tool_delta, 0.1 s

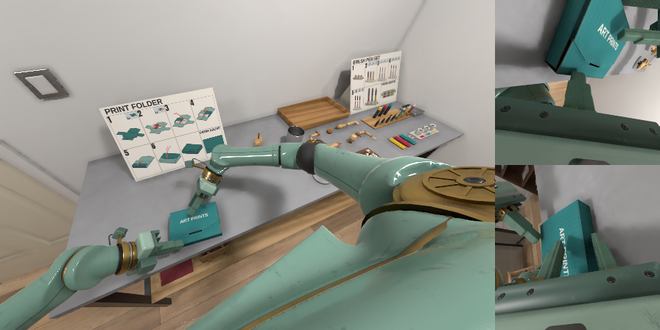R -196 540 266, -53 62 -58, -28 52 81, 44. L -210 536 143, 61 70 38, 56 -72 41, 0. Base. Camera 582, 0 76 65, 100 0 0

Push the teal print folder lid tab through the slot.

R509495488497501497500 L499507490500502497540 B500500500
